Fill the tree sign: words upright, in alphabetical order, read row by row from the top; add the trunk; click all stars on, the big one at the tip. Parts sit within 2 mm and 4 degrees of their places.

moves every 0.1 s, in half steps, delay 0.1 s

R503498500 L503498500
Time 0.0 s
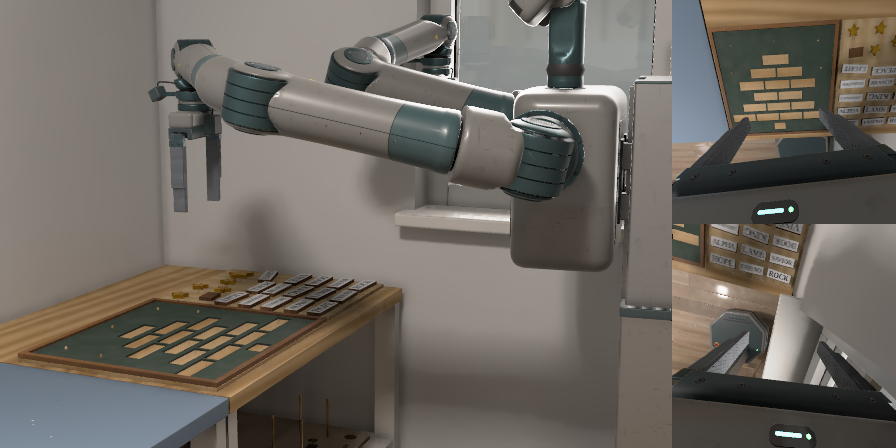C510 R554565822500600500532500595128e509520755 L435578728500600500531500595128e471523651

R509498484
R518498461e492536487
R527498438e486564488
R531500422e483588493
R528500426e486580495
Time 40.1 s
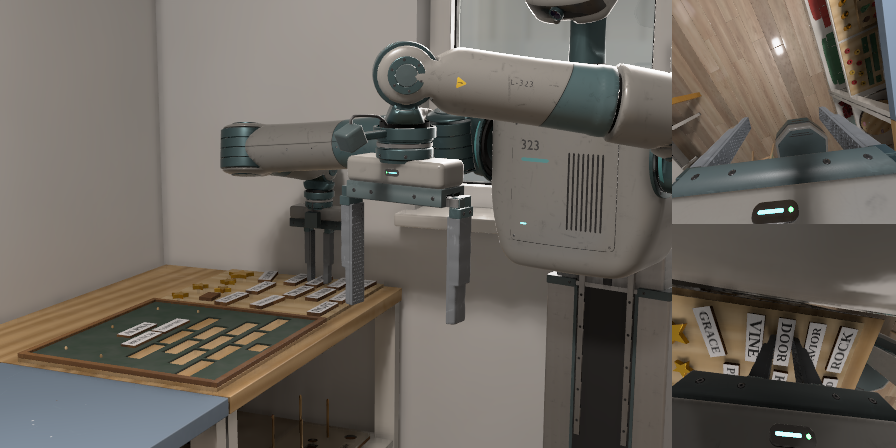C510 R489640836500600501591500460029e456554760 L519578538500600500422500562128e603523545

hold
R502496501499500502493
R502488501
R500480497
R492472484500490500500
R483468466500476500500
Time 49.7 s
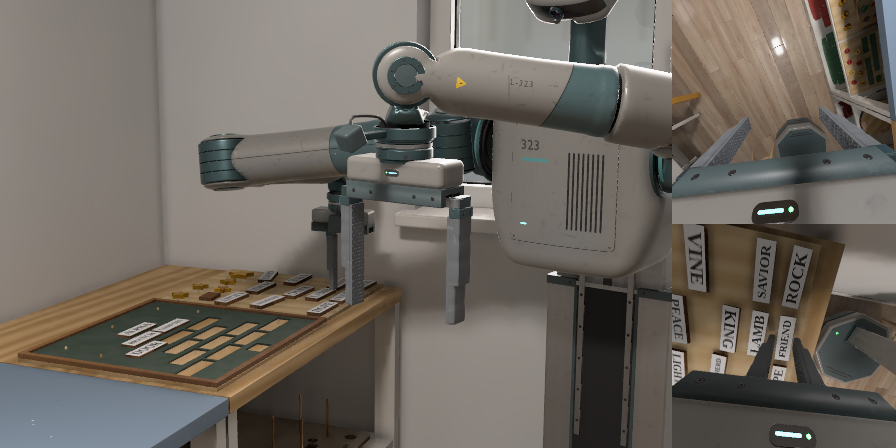C510 R503636800500600500593500462033e449558737 L519578539500600500422500562128e603523545

R503506500500500500508
R506512499
R504518501501502498500
R504518501
R503516500
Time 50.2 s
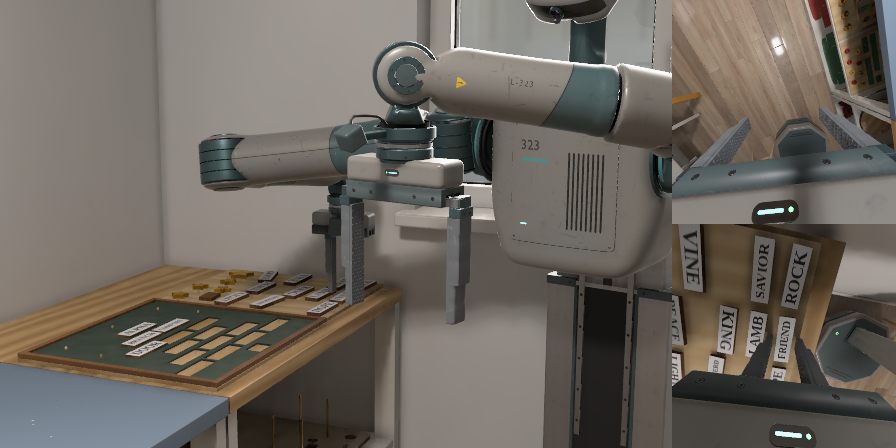C510 R503638800500600500592500462041e449558737 L519578538500600500422500562128e603523545

R503512500
hold
hold
hold
hold
R502498501499500502483
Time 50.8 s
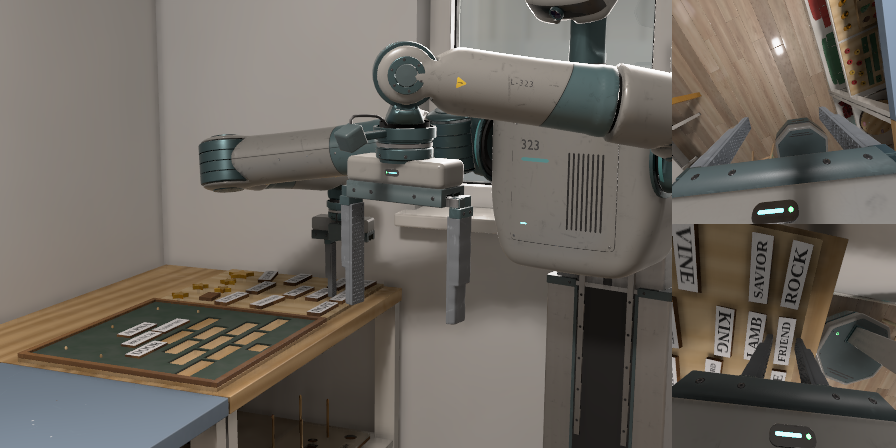C510 R503640800501600500592500461041e449558737 L519578538500600500422500562128e603523545

hold
hold
hold
R503494500500500500492
R503484500e498506489
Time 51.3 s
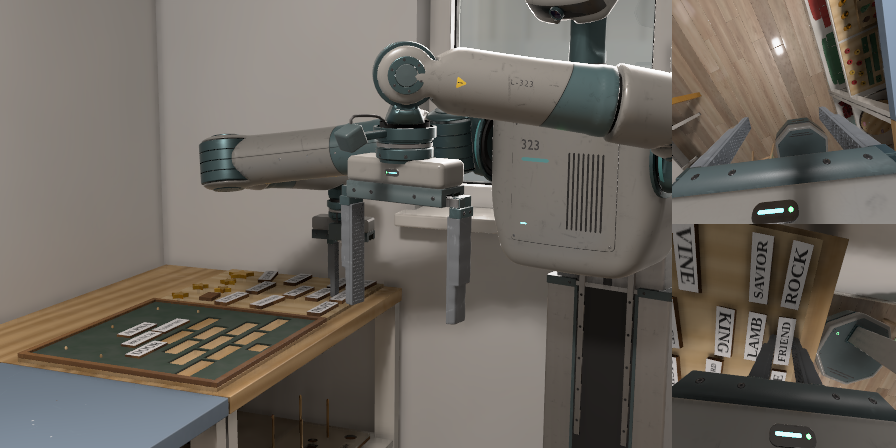C510 R503640800500600500592500461029e449558737 L519578538500600500422500562128e603523545

R496474495
R483468483
R462468463
R440472440
R419478420
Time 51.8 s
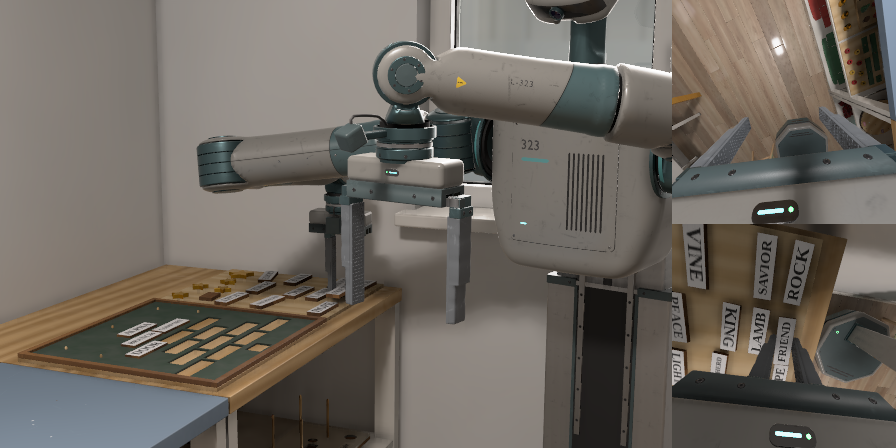C510 R501636798500600500592500461029e448559733 L519578539500600500422500562128e603523545

R401482405e494494339
R389488394
R384492390
R381496388
R381498388
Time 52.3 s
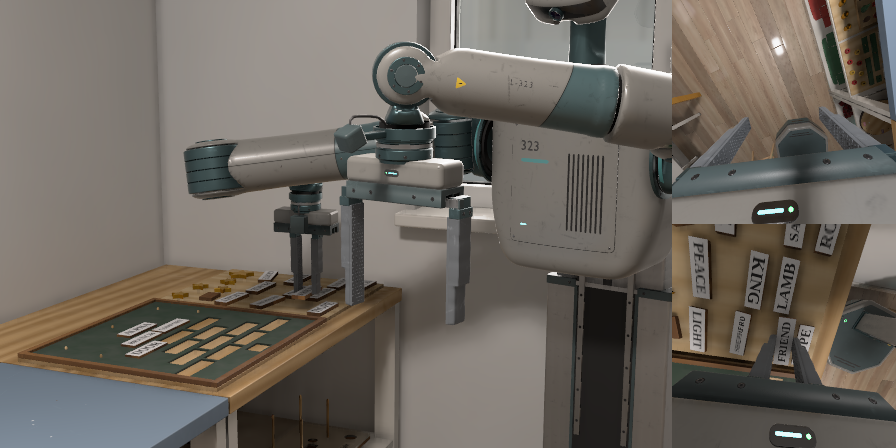C510 R479633778501600500592499461029e448556697 L519578538500600500422500562128e603523545

R381498388e539480349
R382498386500502503500
R382498386
R382498386
R382498389499500502504
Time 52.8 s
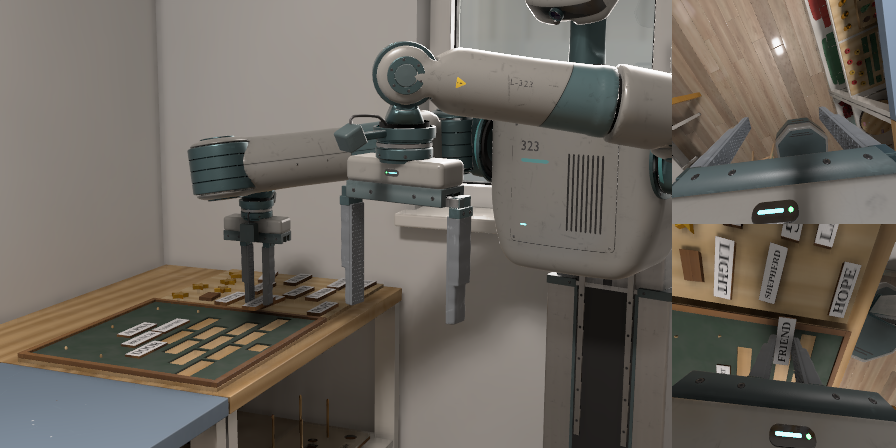C510 R458633758501600501592500461029e454553675 L519578538500600500422500562128e603523545

R381500388
R386504392499500502500
R395508399
R412512413
R429514430
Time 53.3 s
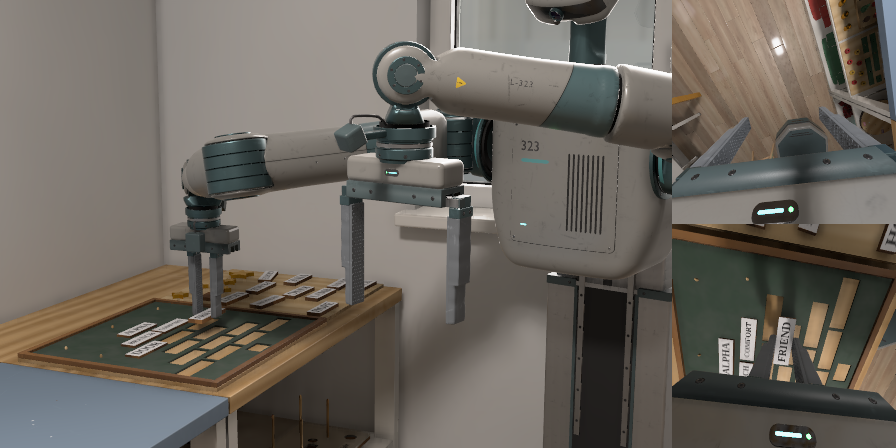C510 R435634737501600500592499460029e462550659 L519578538500600500422500562128e603523545

R449514451
R466512468
R481508482
hold
hold
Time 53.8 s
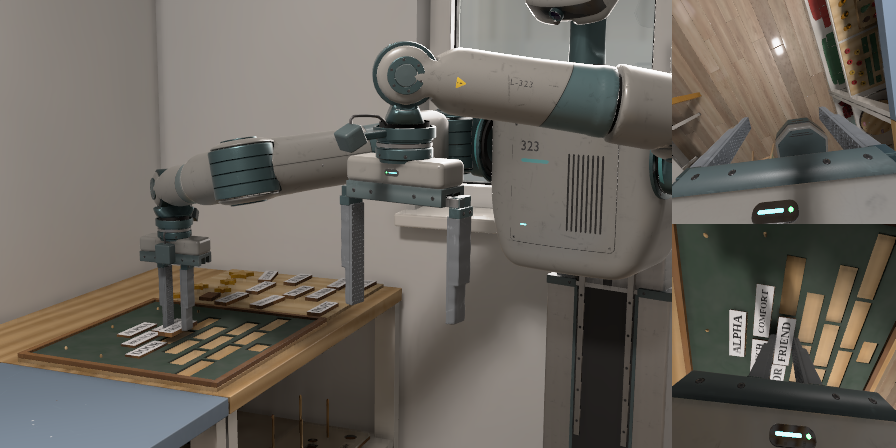C510 R424637727500600500592500460029e465551655 L519578538500600500422500562128e603523545

R501498498500502500500
hold
hold
hold
hold
R503502502
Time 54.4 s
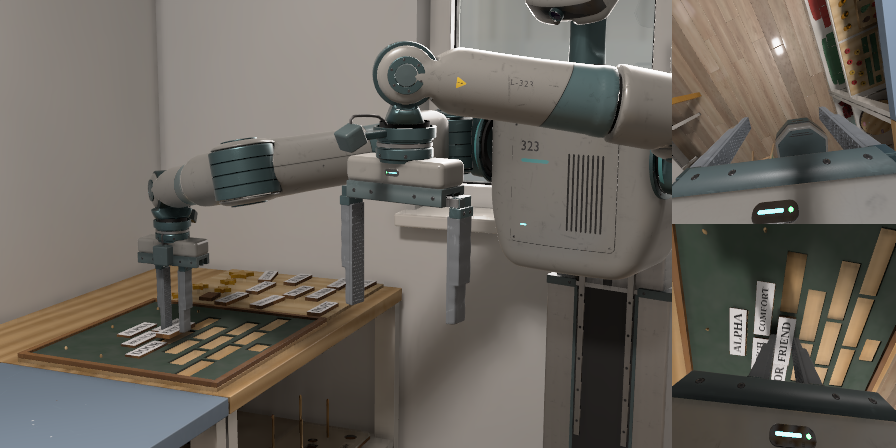C510 R423637726500600500591500459029e465552655 L519578538500600500422500562128e603523545

R503506502
R503512502500502500500
R503512500
R503512500
R503510500500500500500
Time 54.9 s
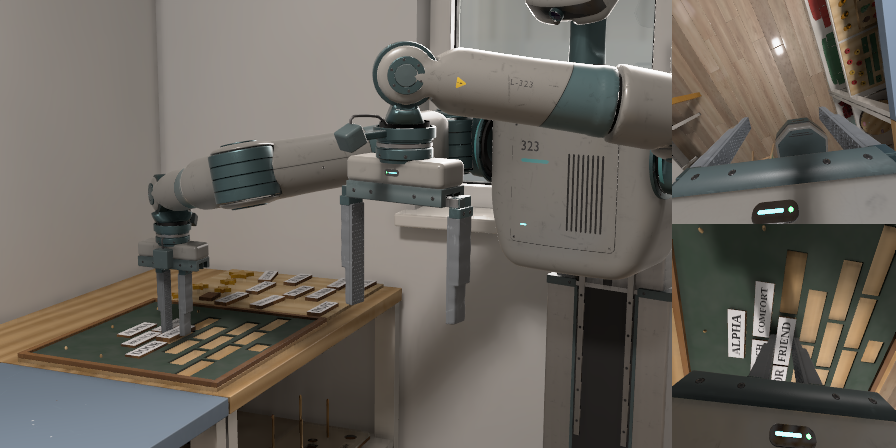C510 R423639727500600500591500459029e465553655 L519578538500600500422500562128e603523545

R504506501
hold
hold
hold
hold
R504500501501500498510
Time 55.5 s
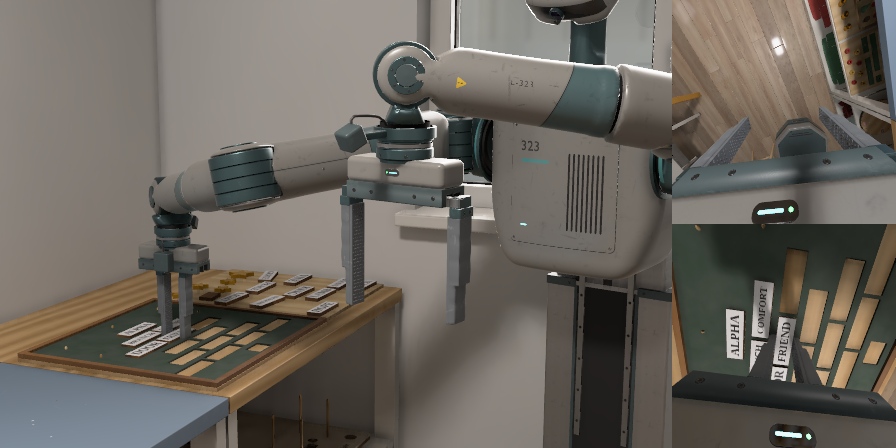C510 R423640727500600500591500459029e465554655 L519578538500600500422500562128e603523545

R504500501501500498504
R503492500
R502480501500500500500
R505468511
R510464527499498502500
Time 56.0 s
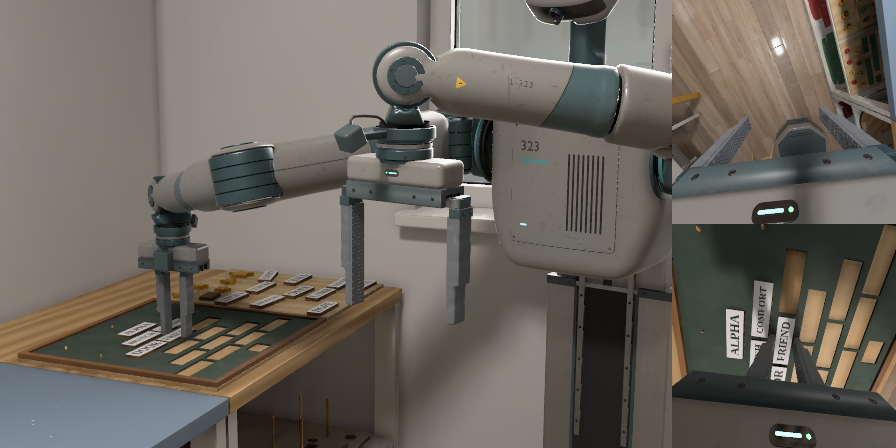C510 R423639727501600501591500459033e465554655 L519578538500600500422500562128e603523545

R518466554500496500500
R526472587500494500500
R536478619500492500500
R543486643500492500500
R548490657500490500500
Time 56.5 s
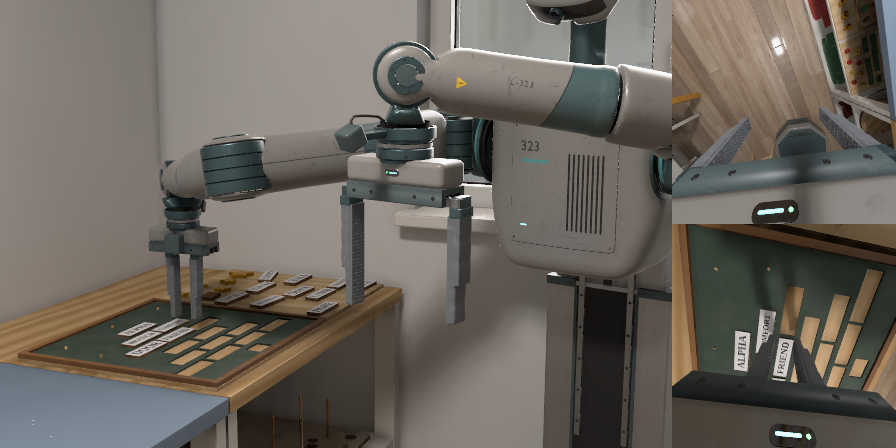C510 R427633741500600500592500462033e460551662 L519578538500600500422500562128e603523545

R549494665500490500500
R551494666500488500500
R550496668500488500500
R551496666500488500500
R550496668502490501500
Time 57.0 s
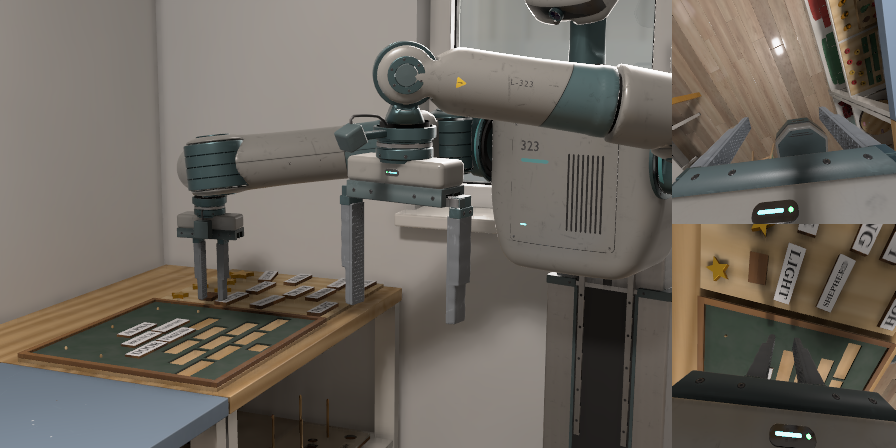C510 R437633772501600500595499469033e450553687 L519578538500600500422500562128e603523545

R550496668502490501500
R550496668502490501500
R551498666502490501500
R551498666500488503500
R551498666500488503500
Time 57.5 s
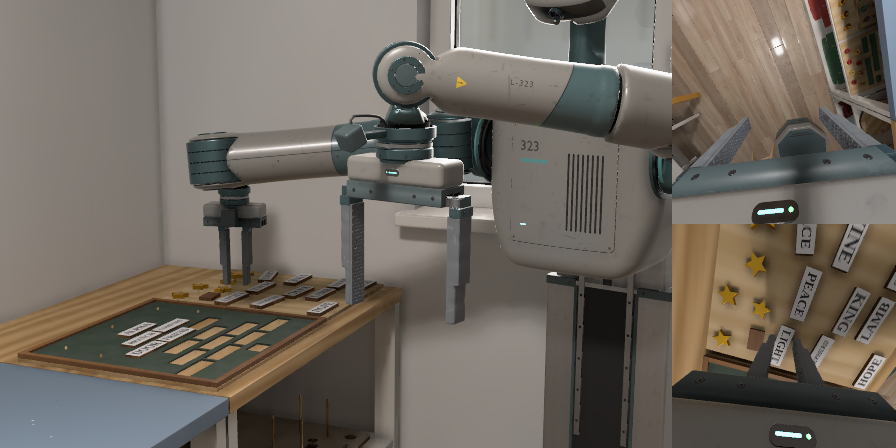C510 R446633805501600500597499476033e446555718 L519578538500600500422500562128e603523545

R550498668502488501500
R548500660502490501500
R545504647502490501500
R538506625502492501500
R530510602502494501500
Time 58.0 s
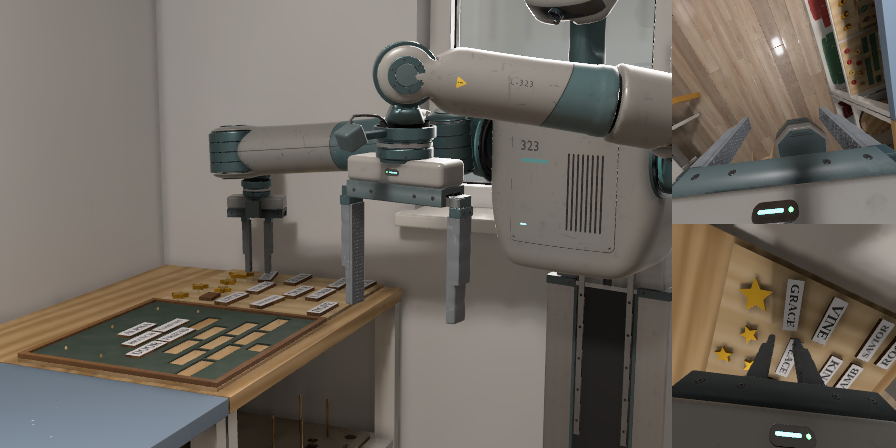C510 R456634838501600499599499484033e454554755 L519578539500600500422500562128e603523545

R523510575502496501500
R516508550
R511506530502498501500
R505502513
hold
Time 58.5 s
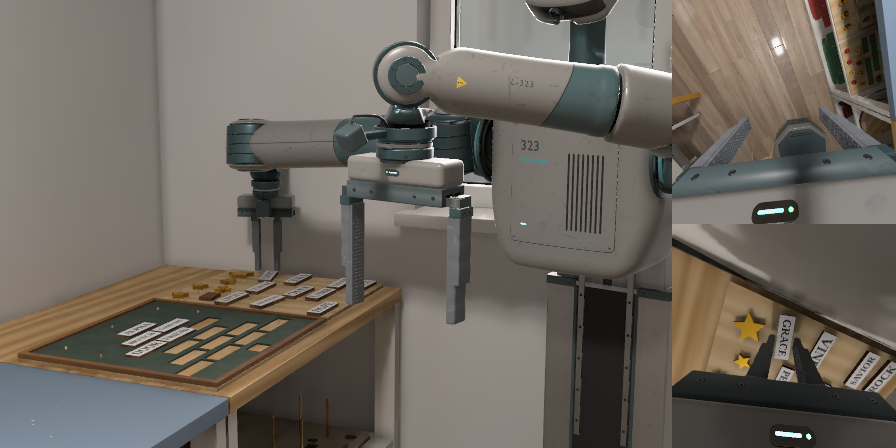C510 R459636849500600500599500486033e459553765 L519578538500600500422500562128e603523545

hold
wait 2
R503504500500500500509
R503510500
R503516500
R503518500502500501500
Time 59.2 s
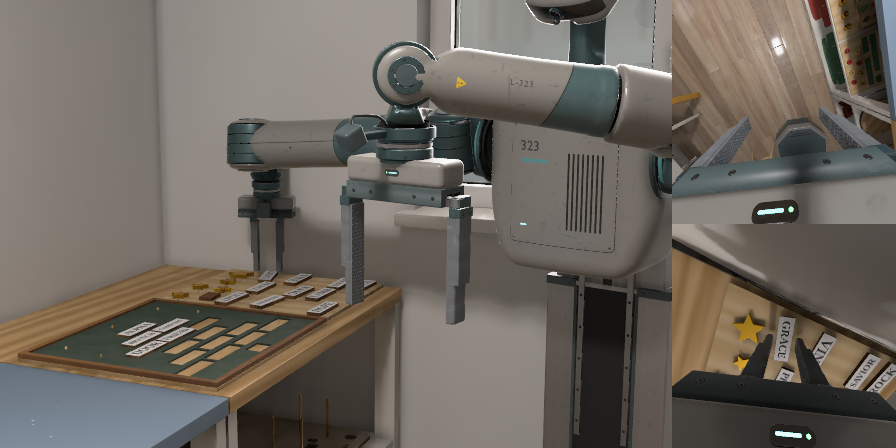C510 R459636849500600500599500486042e459553766 L519578538500600500422500562128e603523545

R503516500
R503510500
hold
hold
R503500500
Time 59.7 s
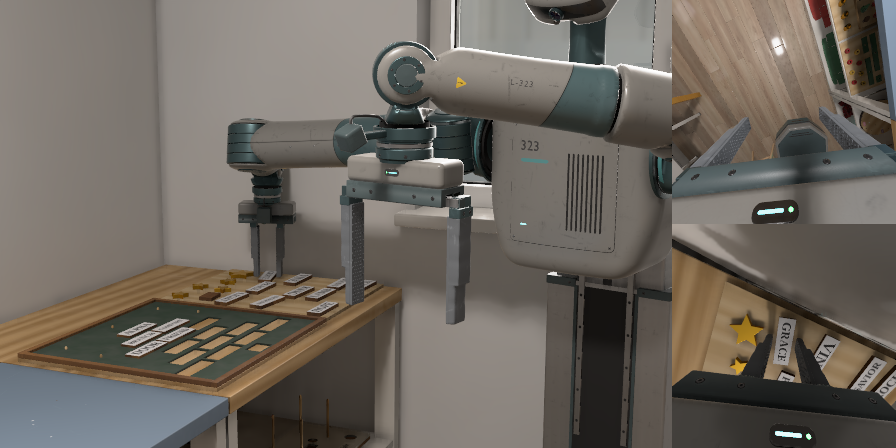C510 R459639849500600501599500486042e459553766 L519578538500600500422500562128e603523545

hold
hold
hold
R502498501500500500482
hold
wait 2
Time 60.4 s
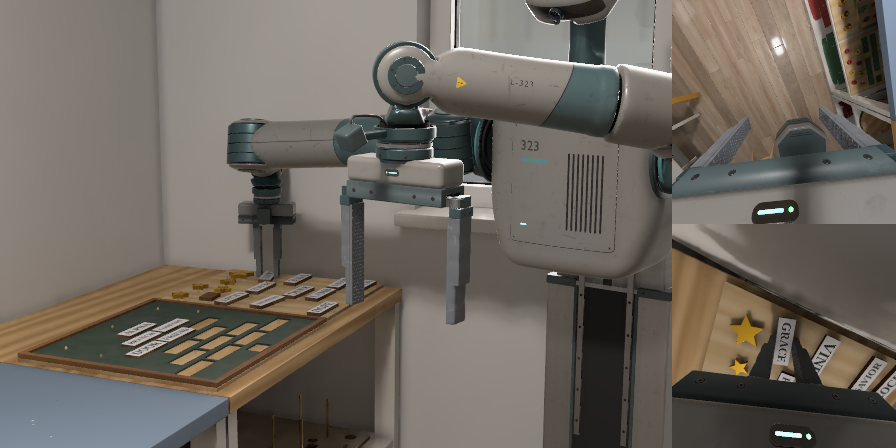C510 R459640849500600501599500486029e459553766 L519578538500600500422500562128e603523545

R503496500
R503488500500500500493
R501478496500498500500
R498470482500484500500
R492466460500468500500
R485470425499440502500
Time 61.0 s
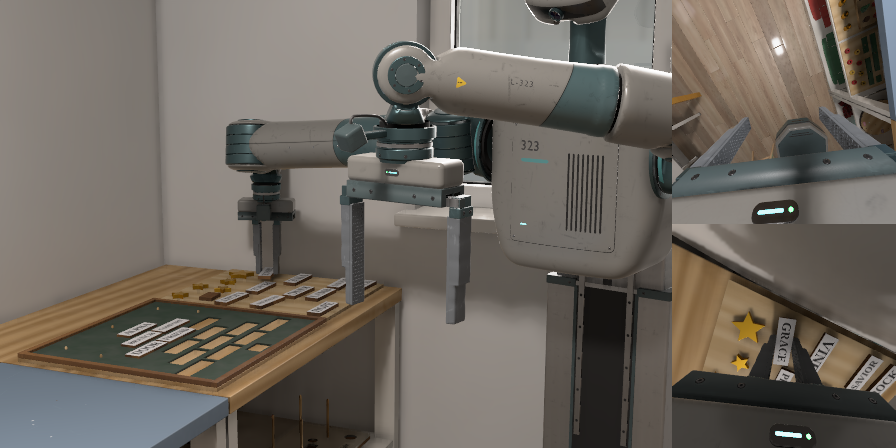C510 R459637848500600501599500490029e458553765 L519578539500600500422500562128e603523545

R475474394498414499500
R469480365498388499500
R464486344500372497500
R462492333498364499500
R460496329498360499500
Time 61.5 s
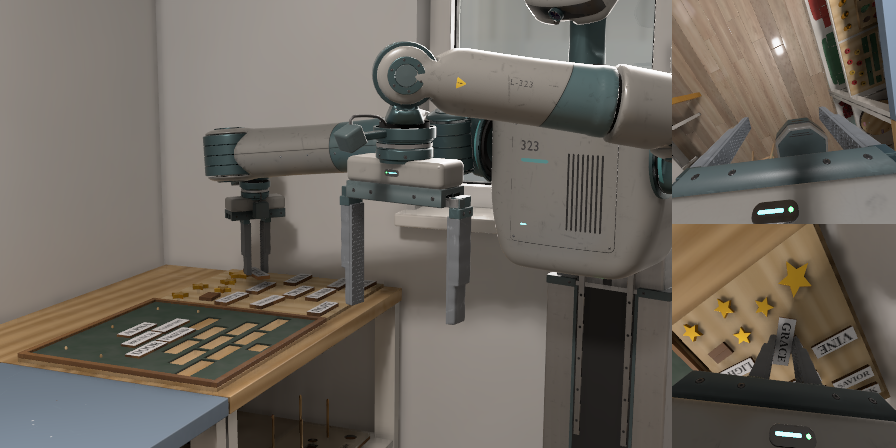C510 R452633822500600501580500559029e449556737 L519578538500600500422500562128e603523545

R460496329498358499500
R461498327498356499500
R461498327498356499500
R461498327498356499500
R461500327498358499500
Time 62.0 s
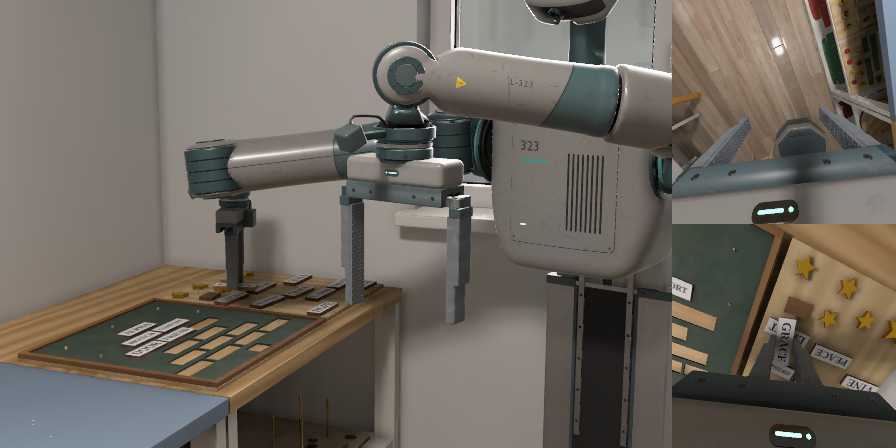C510 R444633791500600501507499600029e447557710 L519578538500600500422500562128e603523545

R461502330498360499500
R463508341500368500500
R469512358500380500500
R475516384500402500500
R482516408498422499500
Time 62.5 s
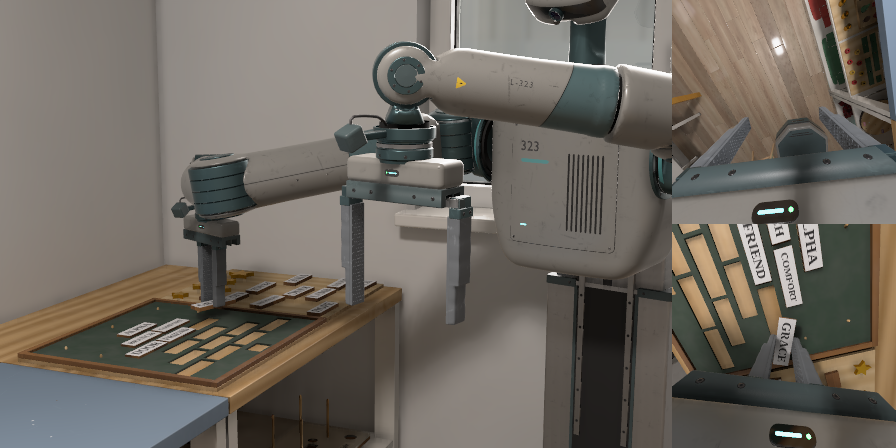C510 R436635758500600501422499562029e455562676 L519578538500600500422500562128e603523545

R488514437498448499500
R492510460498466499500
hold
R500502490499492502500
hold
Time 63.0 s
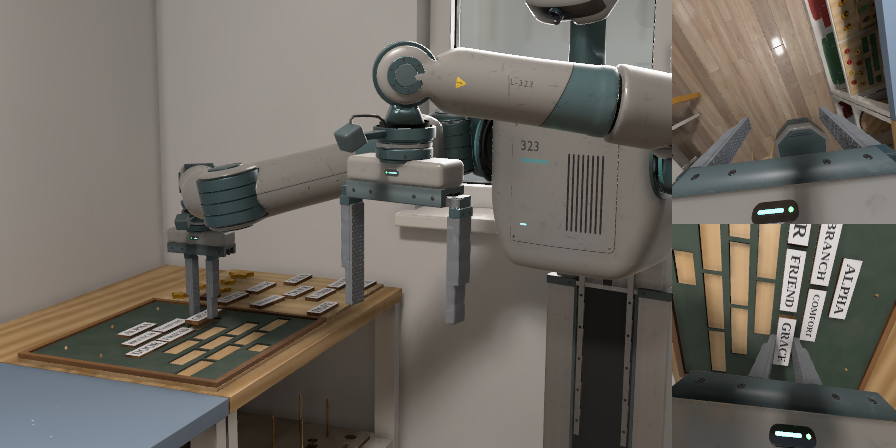C510 R433637750501600500409500541029e458564669 L519578538500600500422500562128e603523545

hold
hold
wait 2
R500502500
R501506498
R501510498
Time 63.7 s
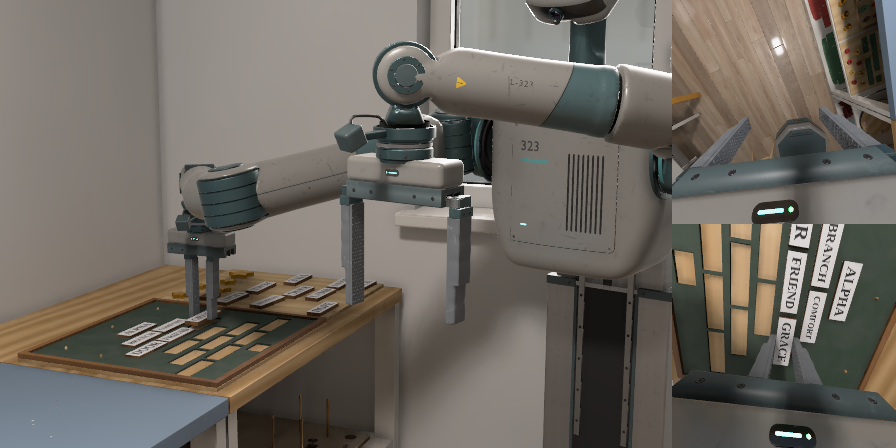C510 R433637749500600500409500541029e458564669 L519578538500600500422500562128e603523545

R503512500
R502512501
R503510502
hold
R504502501
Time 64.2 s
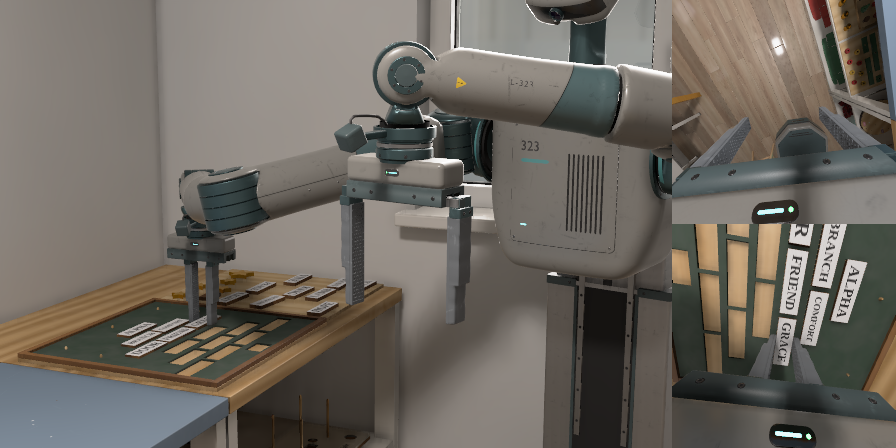C510 R433640749500600500409500541029e458565669 L519578538500600500422500562128e603523545

hold
hold
hold
R502498501
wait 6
R503498500
R503498500500500500510
R503498500500500500504
R502494501
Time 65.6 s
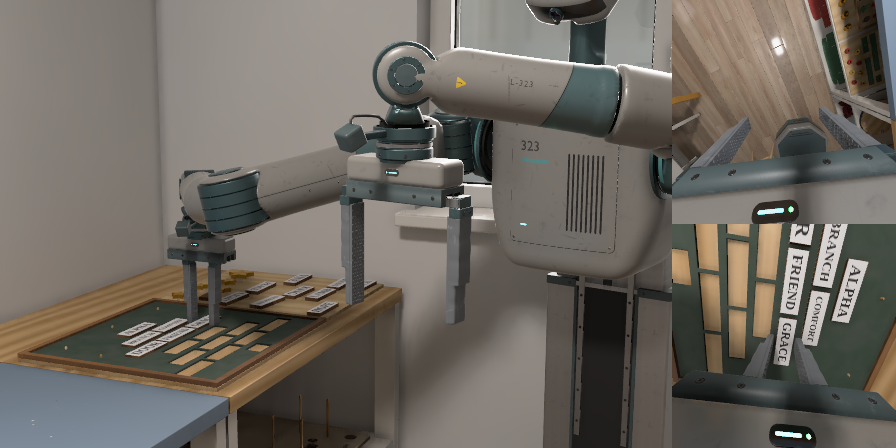C510 R433640749500600500409500541038e458565669 L519578538500600500422500562128e603523545

R502484501
R504472501499502502500
R514466505499516502500
R527466510500534500500
R543472519500562500500
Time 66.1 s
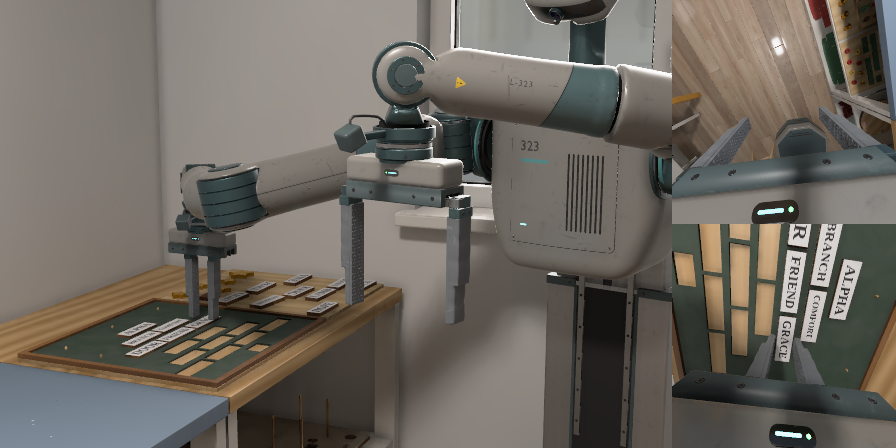C510 R435636750500600500412500547033e458563669 L519578538500600500422500562128e603523545

R559476525500586500500
R573482532500610500500
R585488536498624499500
R590492539498634499500
R591496541498636499500
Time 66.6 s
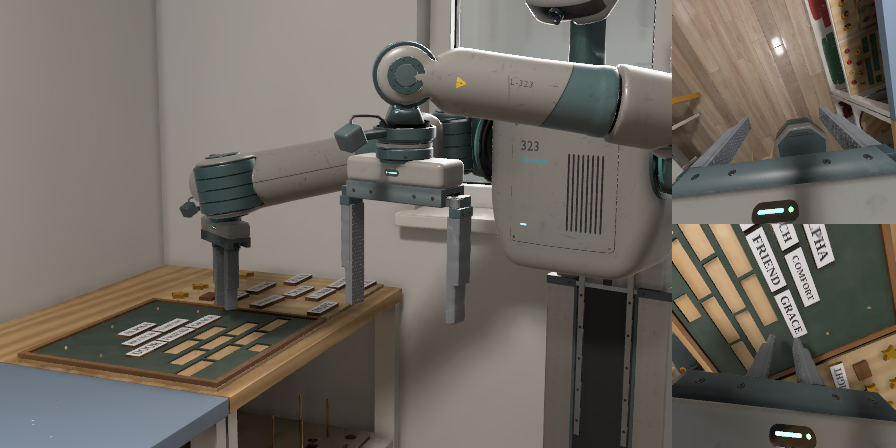C510 R448633755499600500463500593033e456558672 L519578538500600500422500562128e603523545

R591496541501638498500
R591498541501638498500
R593498539500638497500
R594498540498638499500
R594498540500638500500
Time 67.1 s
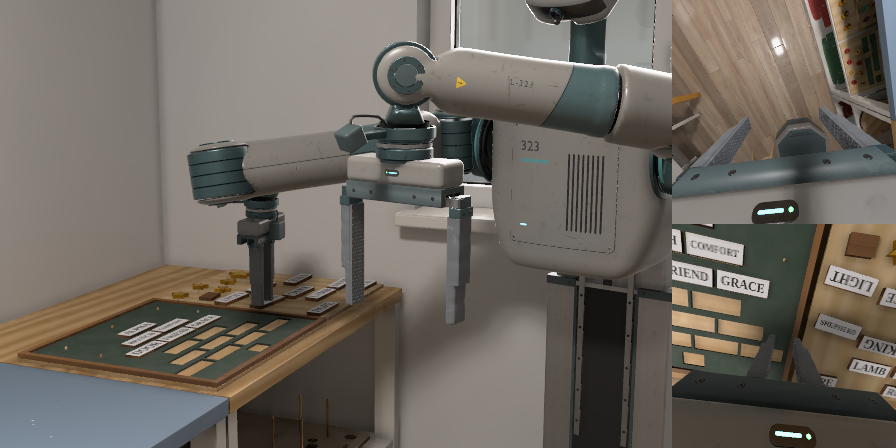C510 R464633762500600500545500589033e453555679 L519578538500600500422500562128e603523545

R594498540500638500500
R593500542501638498500
R590500539500636500500
R584504538500628500500
R576508532500614500500
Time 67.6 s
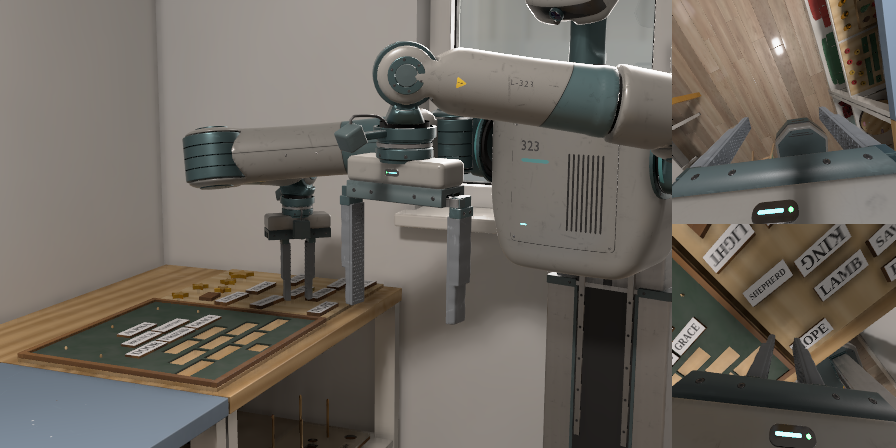C510 R481633770499600501599501517033e448551693 L519578538500600500422500562128e603523545

R562510527498592499500e490496559
R549512520498572499500
R534510514500548500500
R523508509500530500500
R514504505500516500500
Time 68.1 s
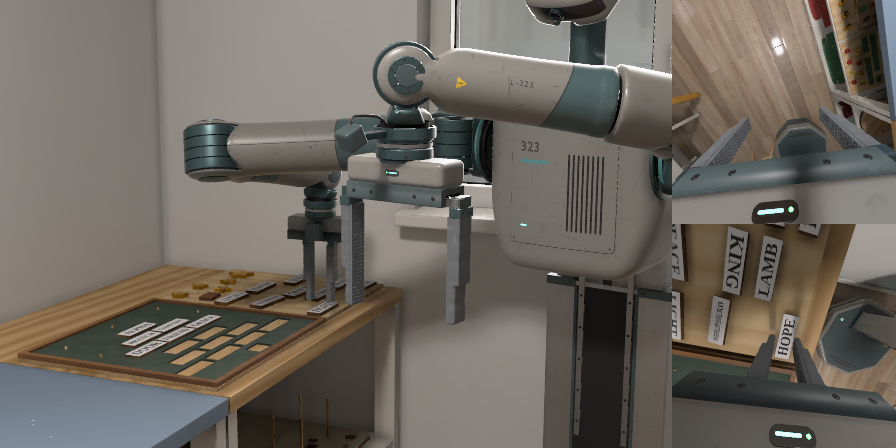C510 R491635775500600500593500463033e446549706 L519578538500600500422500562128e603523545

hold
R504498501
hold
hold
R502504501500500500509
R502510501
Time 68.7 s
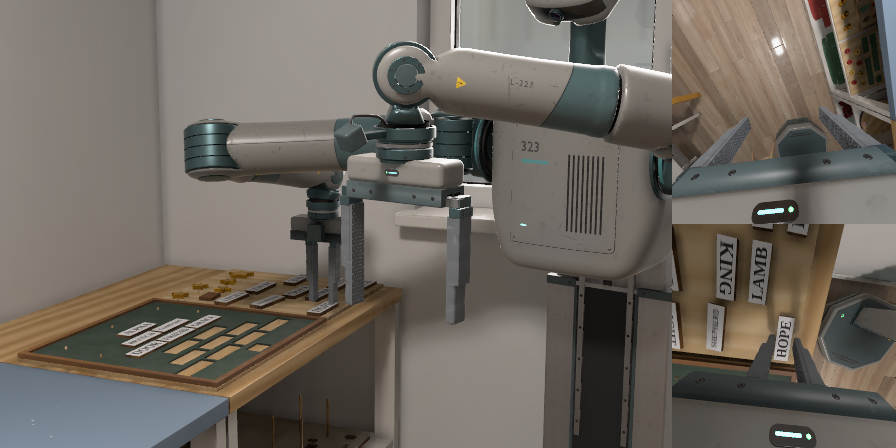C510 R492636775500600500591500458033e446549708 L519578538500600500422500562128e603523545

R502516501
R503518500
R503516500
R503512500
hold
